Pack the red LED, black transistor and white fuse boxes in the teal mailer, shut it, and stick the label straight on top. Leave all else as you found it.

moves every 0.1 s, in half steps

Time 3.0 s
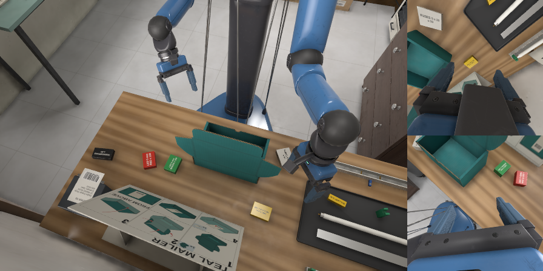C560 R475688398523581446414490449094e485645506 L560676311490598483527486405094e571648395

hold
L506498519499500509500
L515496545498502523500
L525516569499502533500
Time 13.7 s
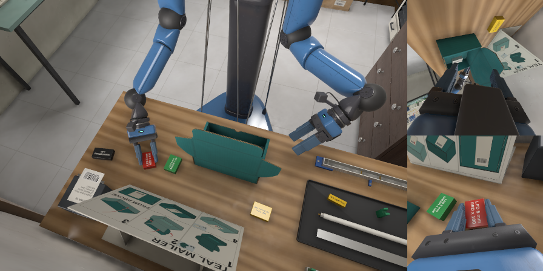C560 R443717346516557420402500481044e468653458 L562681343425560473484444419076e572654431

R521444515500496500500
R549436532500490500500
R574436544498484499500
R592444550498480499500
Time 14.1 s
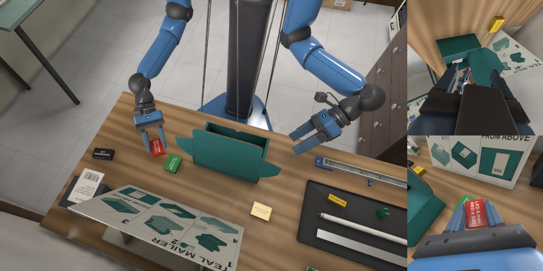C560 R455703353522558421404500473044e474654469 L562681343425560473484444419076e572654431

R600454548500478500500
R607460539500474500500
R614466526498472499500
R618474512498468499500
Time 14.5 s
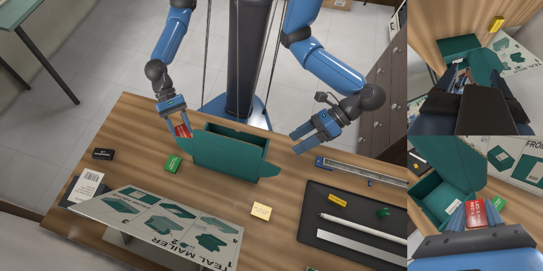C560 R476695361534558426409499458044e477653481 L562681343425560473484444419076e572654431

R620484499500464497500
R620492482500464497500
R618500468500462500500
R615506458500462500500
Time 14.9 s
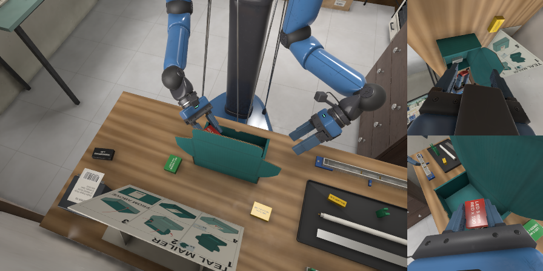C560 R505693356555558440426499432044e474653474 L562681343425560473484444419076e572654431

R611510453501464498500
R607510453501464498500
R596508457500466500500
R573504468500476500500
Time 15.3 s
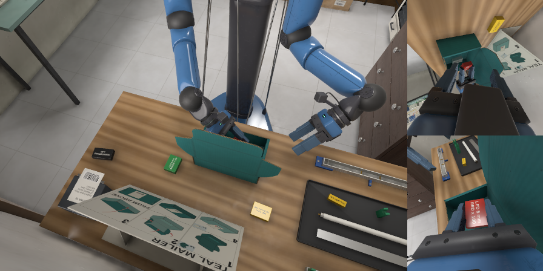C560 R527696347569558456446500416044e475652453 L562681343425560473484444419076e572654431

R547502482500484500500
R523500492
hold
L499498502
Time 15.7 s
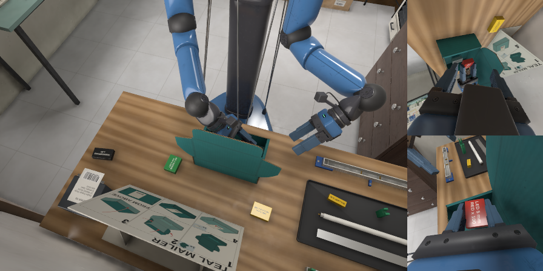C560 R532696345571558459450500414044e477651447 L562681343425560473484444419076e572654431

R500500500
R500506500
R504534498
R505564496
